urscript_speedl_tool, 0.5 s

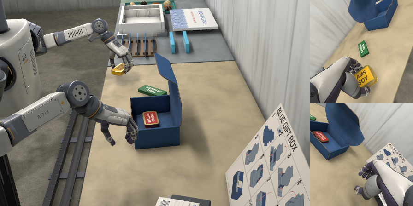R -133 670 1017, 8 100 3, 93 -9 36, 32, tips 15 23 124, 21 71 125, 4 71 125, -12 71 121, -27 73 109. L -199 774 1784, 0 100 0, -87 0 49, 53, tips 15 -11 124, 21 -79 126, 4 -80 125, -13 -80 121, -27 -90 109. Base. Camera 843, -2 48 88, 100 4 0

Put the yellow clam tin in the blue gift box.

speedl(in_tool([0.000, 0.000, 0.000, 0.00, 0.00, 0.00]), a=5) # right
rq_move(170) # right
set_thumb([0.000, 0.000, 0.000]) # right
set_index([0.000, 0.000, 0.000]) # right
set_middle([0.000, 0.000, 0.000]) # right
set_ring([0.000, 0.000, 0.000]) # right
set_little([0.000, 0.000, 0.000]) # right
speedl(in_tool([0.165, -0.171, -0.055, 0.00, 0.00, -0.28]), a=5) # left
rq_move(154) # left
set_thumb([0.000, 0.000, 0.000]) # left
set_index([0.000, 0.000, 0.000]) # left
set_middle([0.000, 0.000, 0.000]) # left
set_ring([0.000, 0.000, 0.000]) # left
set_little([0.000, 0.000, 0.000]) # left
set_base([0.000, 0.000, 0.000])
